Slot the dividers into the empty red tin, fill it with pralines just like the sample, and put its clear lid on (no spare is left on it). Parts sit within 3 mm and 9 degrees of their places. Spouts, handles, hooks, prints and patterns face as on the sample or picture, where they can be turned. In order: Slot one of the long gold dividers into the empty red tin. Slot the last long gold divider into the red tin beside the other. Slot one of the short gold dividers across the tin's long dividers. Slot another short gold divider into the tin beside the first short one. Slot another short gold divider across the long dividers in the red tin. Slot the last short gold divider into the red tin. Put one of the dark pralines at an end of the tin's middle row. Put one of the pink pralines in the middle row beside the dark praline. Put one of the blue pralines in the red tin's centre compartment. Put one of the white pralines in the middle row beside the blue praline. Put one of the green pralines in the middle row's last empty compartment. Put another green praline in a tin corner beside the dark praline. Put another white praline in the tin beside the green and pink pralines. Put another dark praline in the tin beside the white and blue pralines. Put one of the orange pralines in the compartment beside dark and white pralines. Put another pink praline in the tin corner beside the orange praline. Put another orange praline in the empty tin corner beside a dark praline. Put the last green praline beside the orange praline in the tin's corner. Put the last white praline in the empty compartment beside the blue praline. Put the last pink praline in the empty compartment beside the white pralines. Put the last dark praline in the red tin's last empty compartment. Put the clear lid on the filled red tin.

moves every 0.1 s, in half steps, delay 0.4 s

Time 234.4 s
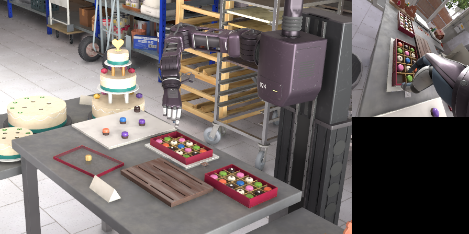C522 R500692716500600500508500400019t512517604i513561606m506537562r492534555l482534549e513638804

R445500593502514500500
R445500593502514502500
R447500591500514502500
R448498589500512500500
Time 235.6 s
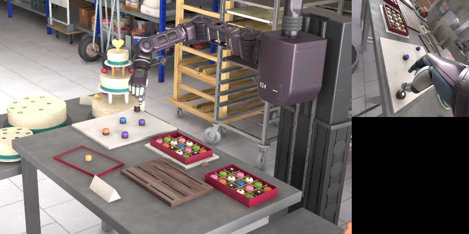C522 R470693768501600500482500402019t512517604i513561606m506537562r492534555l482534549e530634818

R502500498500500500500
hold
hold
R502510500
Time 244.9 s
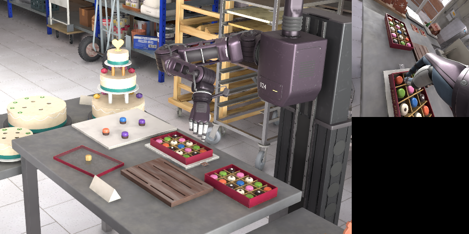C522 R525695680500600501488501401000t513531604i514547604m505537562r492534555l482533550e496653763

hold
R506500500m500500501
R506500500
hold
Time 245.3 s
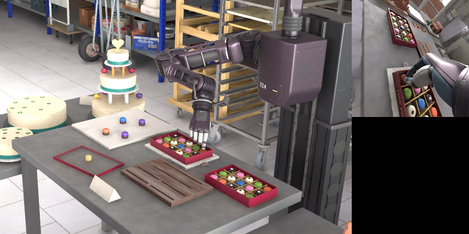C522 R525701680500600501489501401000t513532604i514546605m505537561r492534554l482533549e497656763

hold
R502496498i499501500
R502492498
R502482498
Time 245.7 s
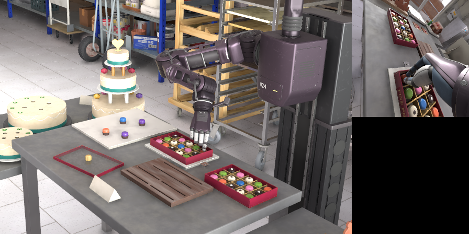C522 R526701680500600500489500401000t513531605i514547606m505537562r492534556l482533550e497656763

R502474500
R502470500
R502474500e494476498
hold
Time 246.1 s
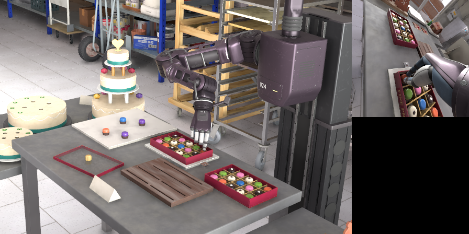C522 R526699680500600500489500401000t513531605i513548606m505537562r492534556l482533550e497655763

R502494498
hold
hold
R502500500
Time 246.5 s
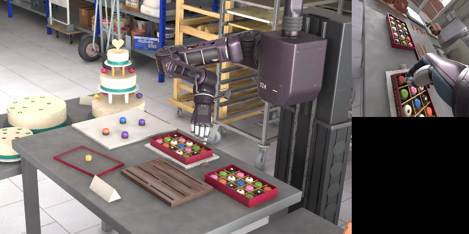C522 R526694680500600500489500401000t513531605i513548606m505537562r492534556l482533550e496651762

R494498494
R481496485
R471498477
R469506478
R477516483
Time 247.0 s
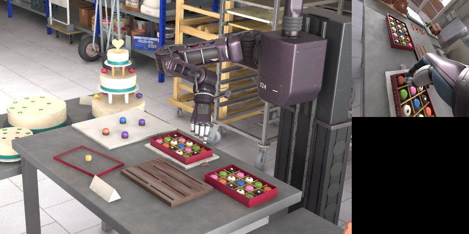C522 R526694680500600500489500401000t513531605i513548606m505537562r492534556l482533550e496651762

R490528493
R500532498
R502526500
R502516498
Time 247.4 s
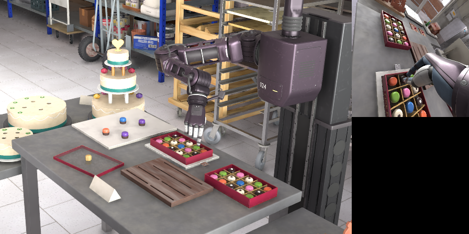C522 R520695676500600501489501401000t513531605i513548606m505537562r492534556l482533550e495651761

R500508494
R500504492
R498502492
R500500494
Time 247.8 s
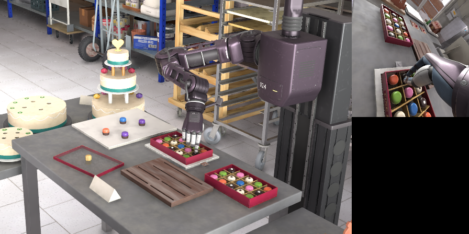C522 R519700676500600500489500401000t513531605i513548605m505537562r492534556l482533550e496654761

Ri500501500
R502498498
R502494498
R502486498
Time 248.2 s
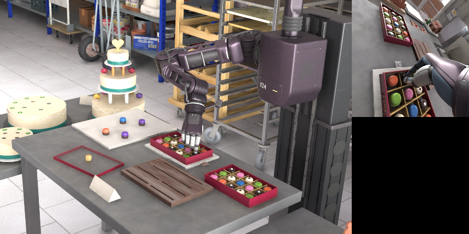C522 R519701674500600500489500401000t513531605i513547605m505537562r492534556l482533550e496654760

R502476498
R502472500
R502474500
R502480500
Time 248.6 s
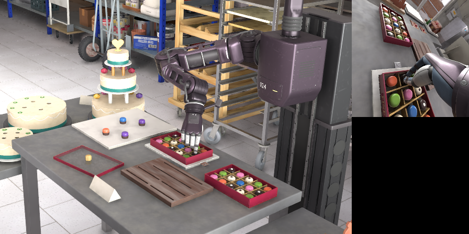C522 R519700674500600500489500401000t513531605i513548605m505537562r492534556l482533550e496654760

R502488498
hold
hold
R502500500
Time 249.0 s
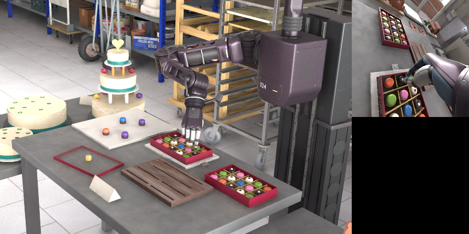C522 R519695674500600500489500401000t513531605i513548605m505537562r492534556l482533550e495651760

hold
R500506498
R500512496
R500522496
R500530498
R502528500
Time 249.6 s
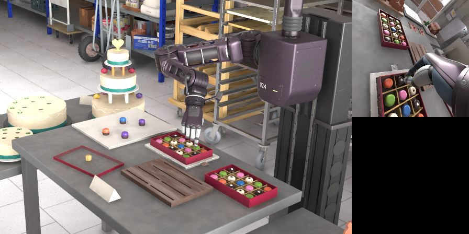C522 R518695674500600500489500401000t513531605i513548605m505537562r492534556l482533550e495651760

R502520500
R504510500
hold
R504500502
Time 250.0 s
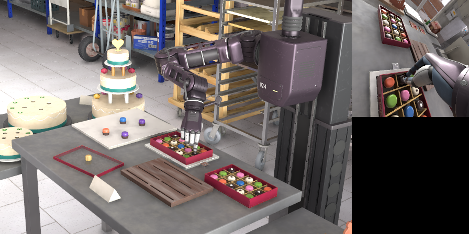C522 R518700674500600501489501401000t513531605i513548605m505537562r492534556l482533550e496654760

R504500502
Ri500499500
Rt500500499
R502496500
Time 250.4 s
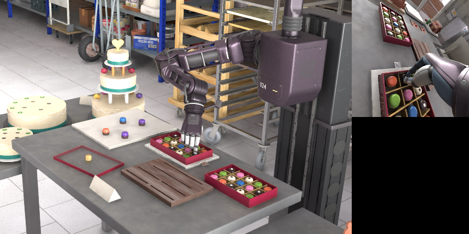C522 R518701674500600500489500401000t513531605i513548605m505537562r492534556l482533550e496655760

R502492500
R502482500
R502474498
R502470498t500500501
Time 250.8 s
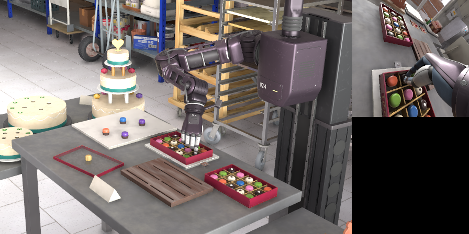C522 R519701674500600500489500401000t513531604i513548605m505537562r492534556l482533550e496655760

R502474498e494478500
R502484500
hold
hold
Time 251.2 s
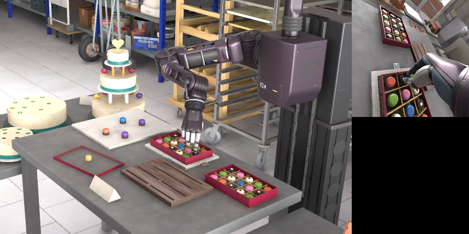C522 R519696674500600500489500401000t513531604i513547605m505537562r492534556l482533550e496652760

hold
R487498487
R471496477
R463500474
R467506478
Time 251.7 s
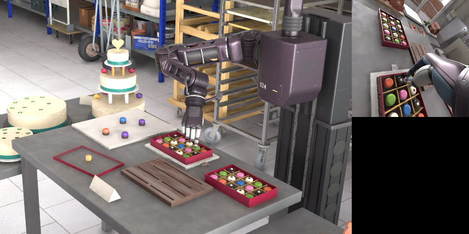C522 R519694674500600500489500401000t513531605i513547605m505537562r492534556l482533550e495650760

R481520485
R494530492
R500532498
R502524498
